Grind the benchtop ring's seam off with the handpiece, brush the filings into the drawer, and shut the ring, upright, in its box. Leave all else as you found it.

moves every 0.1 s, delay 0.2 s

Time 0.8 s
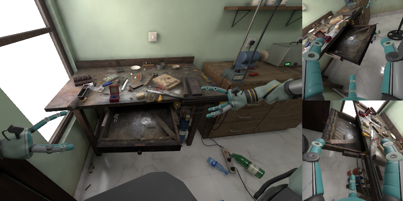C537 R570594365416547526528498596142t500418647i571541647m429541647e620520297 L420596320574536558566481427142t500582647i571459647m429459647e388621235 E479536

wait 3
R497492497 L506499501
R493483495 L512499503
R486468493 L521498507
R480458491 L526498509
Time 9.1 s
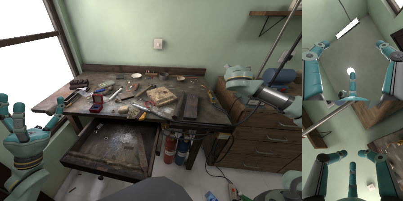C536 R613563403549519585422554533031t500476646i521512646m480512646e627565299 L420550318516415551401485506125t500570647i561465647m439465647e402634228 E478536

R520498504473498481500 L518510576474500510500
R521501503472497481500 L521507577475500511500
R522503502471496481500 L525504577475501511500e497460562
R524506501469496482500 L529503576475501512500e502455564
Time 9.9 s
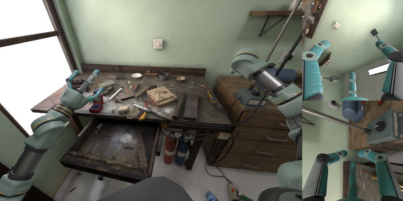C536 R629566406561547564458587475031t500476646i521512646m480512646e619566309 L437560374534472590409467524125t500570647i561465647m439465647e396611263 E478536

R528521489461491485500 L523535526463499522500e509439539
R526522487461491488500 L515541510463499522500
R522519486464492490500 L505540496467500520500
R517515487470493493500 L499534489473501517500
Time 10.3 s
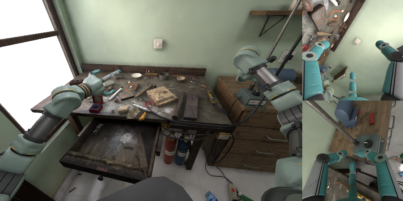C536 R639574403566560545479572434031t500476646i521512646m480512646e615565313 L449570392534518592417460539125t500570647i561465647m439465647e399589281 E478536

R512509489479494495500 L496524487481501512500
R507505492487496498500 L497514489487501507500
R503501495494498499500 L499506493493500504500
L500501497
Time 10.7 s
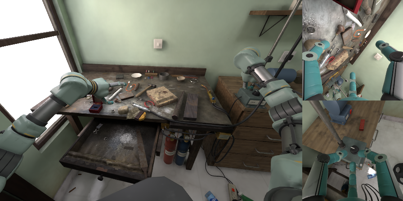C536 R647581398569568524493540409031t500476646i521512646m480512646e611564317 L449586389526558577426460554125t500570647i561465647m439465647e401576286 E478536

hold
R499498498 L499499499
hold
hold
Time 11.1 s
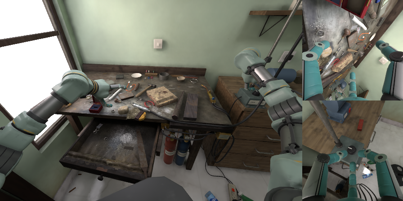C536 R647582398569568523494537407031t500476646i521512646m480512646e611564318 L449587388524562575427461556125t500570647i561465647m439465647e401575287 E478536

hold
R505502495 L500506501
R512506492 L500513503
R521511487 L501520504
R527515486 L501521504
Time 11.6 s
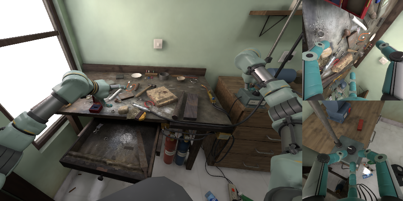C536 R649583397570568523494537407031t500476646i521512646m480512646e613565316 L449589389524562575427461556125t500570647i561465647m439465647e402576287 E478536

R532515492 L500518503
R533514501 L500513501
R529511509 L500509499500501500500
R522508512 L500507498500502500500
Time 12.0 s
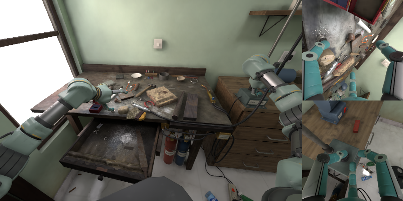C536 R659588394569568523494537407031t500476646i521512646m480512646e616565312 L449596390524562575427461556125t500570647i561465647m439465647e403579287 E478536

R510504512 L500505496500507499500
R497502510 L500501494501511499500
R490500507 L500501492500515500500
R488500504 L500500492500517500500i503499499
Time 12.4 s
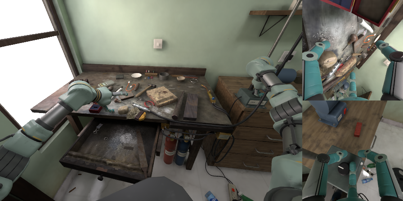C536 R666592399569569522494536407031t500476646i521512646m480512646e612564317 L450599390528562573430461560123t500570647i559466647m439465647e402581286 E478536

R489500502m497497501 L500500492500519500500
R490500500m496497501 L501500492500519500500i505498498
R490499498 L501500492500519500500
R491499498m494496501 L501499492500519500500i506497498
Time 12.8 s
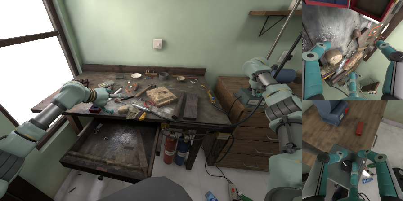C536 R663592401570568522495536407031t500476647i521512646m484517646e610565319 L451599387545562564447461575122t500571647i558467647m439465647e400581285 E478536

R491499499m493495501 L501500492500519499500i506497498
R491499500m492494501 L501500491500519499500i506496499
R491499501 L501500492501518499500i506497499
R491499502m491492502 L501500493501517500500i506496499
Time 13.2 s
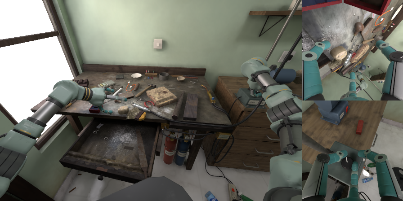C536 R661592400570568522495536407031t500476647i521512646m484517646e611566318 L452599384559562552465461585124t500571647i560466647m439465647e402580287 E478536

R491499504m491492502 L501502494500512500500
R490499506m490491502 L500504496500507500500
R490500507m489489501
R490500507m488487501 Li506496498
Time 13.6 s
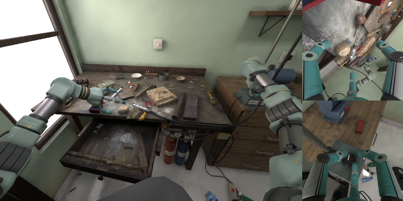C536 R659592401570568522494536407032t500476647i521512646m484519646e610566319 L452598382567561542480460590124t500571647i561466647m439465647e405578289 E478536

R488500505m488485501
R487499502m488484501
R486493499m495489499 Li508495497
R483484497m505502499 Li509495497
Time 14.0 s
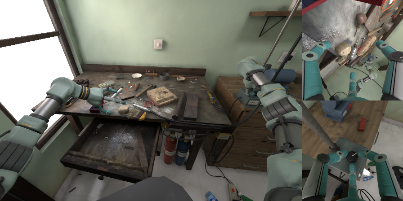C536 R656592402569568522495536407034t500476647i521512646m474509647e609566320 L453599382567561542481460590123t500571647i559466647m439465647e406578289 E478536

R483479497m507506499 Li509496497
R485480498m507507500 Li509496498
R490487498
Li510495498
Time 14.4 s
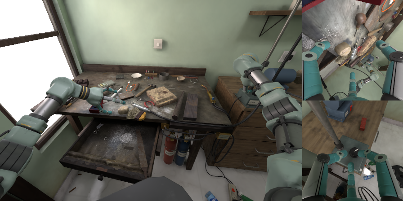C536 R650587402569568523494537407033t500476647i521512646m476509646e608566320 L452599382567562542481460590124t500571647i559465647m439465647e405578289 E478536

Li510495497
hold
hold
R499498499
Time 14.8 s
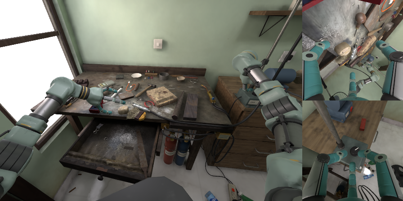C536 R649585402569568523494537407032t500476647i521512646m479512647e608565321 L452599382567562542481460590124t500571647i560465647m439465647e405578289 E478536

R497498498
R491496495
R481495491 Li510494497
R467492487500501501500
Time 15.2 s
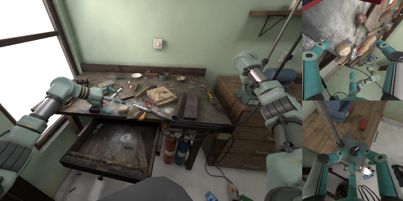C536 R648585402569568523494537407032t500476647i521512646m479512647e608566320 L453599382567562542481460590124t500571647i560465647m439465647e405578289 E478536

R453491485500502502500t500494500i506503500m495503500e496506502
R438492486499503505500t500492500i507504500m494504500e486505511 Li510494497
R427494490499503508500e479500517
R420497495498504511500e476488519
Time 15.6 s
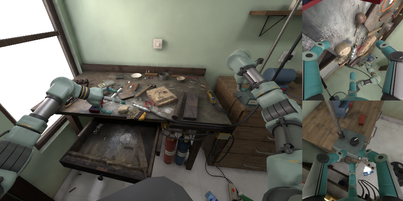C536 R636583398569569522493537407037t500473647i523513646m477513647e608567320 L452599382567562542481460590125t500571647i561465647m439465647e405578289 E478536

R418498497498505513500e474474522
R418498498498506514500e474464521
R417498498498506515500e471460519 Li511494496e503502502
R418498497498506515500e469460517
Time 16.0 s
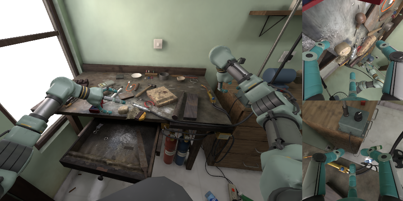C536 R607583396560578518484534407047t500468647i527516646m473516647e602564325 L453599382567562542481460590125t500571647i560465647m439465647e405578289 E478536

R418498497498506515500e464462517
R418498497499506514500e461464515
R419499498499506514500e457475516
R419501497499505514500e455485516
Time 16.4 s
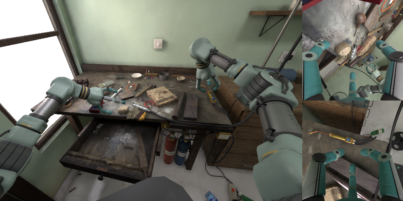C536 R577584396546588512471527408047t500468647i527516646m473516647e592549332 L453598382567562542481460590125t500571647i561465647m439465647e405578289 E478536

R420503497498505514500
R422505495498504513500 Li511494496
R426506494499504512500
R430508493499504510500
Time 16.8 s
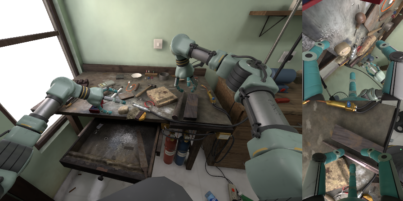C536 R548585395531595508461520410047t500468647i527516646m473516647e577541337 L453599382567562542481460590125t500571647i561465647m439465647e406578289 E478536

R433509492499504510500
R434510491499503509500
R434512490500503509500
R434513489500503509500
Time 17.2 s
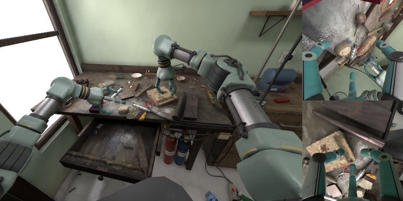C536 R522588393519598505454513412047t500468647i527516646m473516647e562541340 L453599382567562542481460590125t500571647i561465646m439465647e406578289 E478536

R435513489500503509500e456516503 Li512494497
R440512490499503508500
R448510491499502507500 L499504498
R461507493500502505500
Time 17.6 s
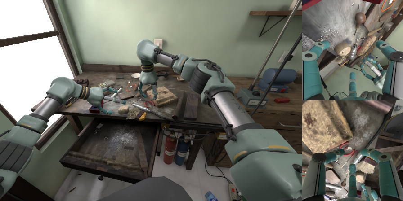C536 R495594389507600503449507414047t500468647i527516646m473516647e544546342 L453598382567561542481460590125t500571647i561465647m439465647e406578289 E478536

R474505495 Li511494496
R487502497500501502500
hold
hold
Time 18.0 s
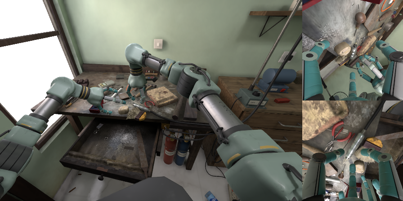C536 R484597388503600503447504415047t500468647i527516646m473516647e536548341 L453598382567561542481460590125t500571647i561465647m439465647e406578289 E478536

hold
hold
hold
hold
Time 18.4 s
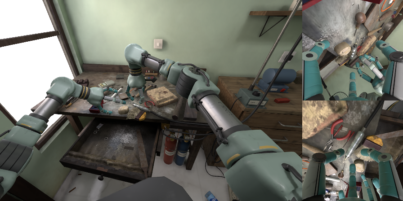C536 R483597388502600503447503415047t500468647i527516646m473516647e536548341 L453598382567562542481460590125t500571647i561465647m439465647e406578289 E478536

hold
Li511493495
hold
hold
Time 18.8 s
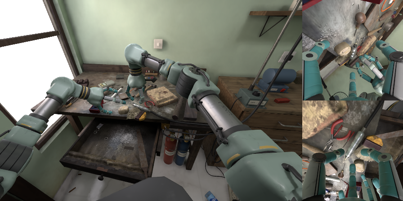C536 R484597388502600503447503415047t500468647i527516646m473516647e536548341 L453598382567562542481460590125t500571647i561465647m439465647e406578289 E478536

hold
hold
hold
hold
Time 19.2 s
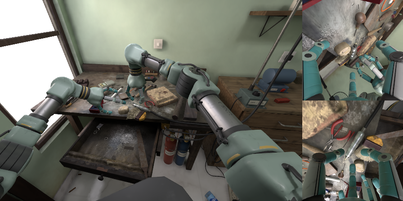C536 R484597388502600503447503415047t500468647i527516646m473516647e536548341 L453598382567561542481460590125t500571647i561465646m439465647e406578289 E478536

hold
hold
Li511493497
hold
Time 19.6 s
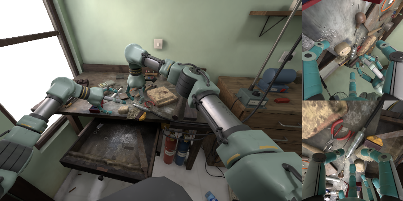C536 R484597388502600503447503415047t500468647i527516646m473516647e536548341 L453598382567561542481460590125t500571647i561465646m439465647e406578289 E478536

hold
hold
hold
hold
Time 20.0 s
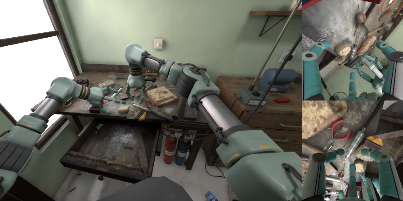C536 R484597388502600503447503415047t500468647i527516646m473516647e536548341 L453598382567561542481460590125t500571647i561465647m439465647e406578289 E478536

hold
hold
hold
hold
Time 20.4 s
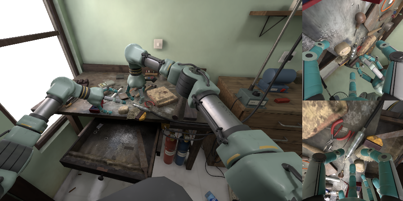C536 R484597388502600503447503415047t500468647i527516646m473516647e536548341 L453598382567561542481460590125t500571647i561465647m439465647e406578289 E478536

hold
hold
hold
R500500499
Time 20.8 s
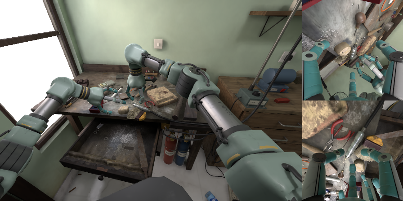C536 R484597388502600503447503415047t500468647i527516646m473516647e536548341 L453598382567561542481460590125t500571647i561465647m439465647e406578289 E478536

R500506499
R501514499
R501522499501499500500
R502525499
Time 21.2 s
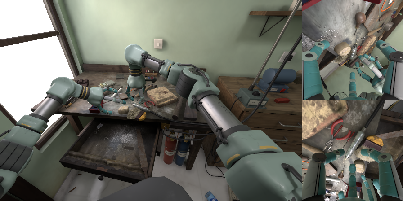C536 R483598388502600503447503415047t500468647i527516646m473516647e536549341 L453598382567561542481460590125t500571647i561465647m439465647e406578289 E478536

R502521500
R503514502
R503508504
R503507504500500499500
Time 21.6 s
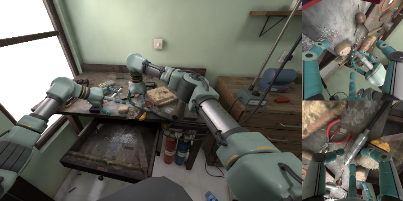C536 R484606388502600503448504415047t500468647i527516646m473516647e538554342 L453598382567561542481460590125t500571647i561465647m439465647e406578289 E478536

R502507502 Li511494496
R502508501
R501508500i500498501
R501507499
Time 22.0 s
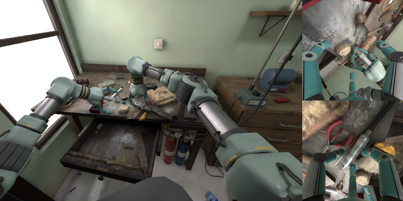C536 R485609390502600503448504415047t500468647i527517646m473516647e537556342 L453598382567561542481460590125t500571647i561465647m439465647e406578289 E478536

hold
hold
hold
R500500499t500505500i494497500m504497500
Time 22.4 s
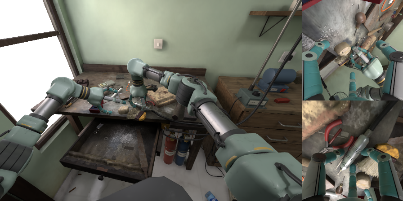C536 R485612390503600503448504415047t500468647i527515647m473516647e537558342 L453598382567561542481460590125t500571647i561465647m439465647e406578289 E478536

hold
Rt500505500m504497500
Rt500505500i494497499m505498500
Rt500501500i494496499m505498500 Li510493496
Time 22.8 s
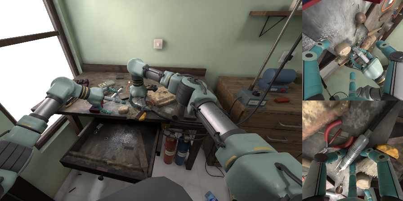C536 R485612390503600503448504415040t500472647i524514647m476514647e537558342 L453598382567561542481460590125t500571647i561465647m439465647e406578289 E478536

Rt500499500i494496499m505498500
Rm505497500
Ri495496500m505497500
Ri495496500m505497500 Li511493496
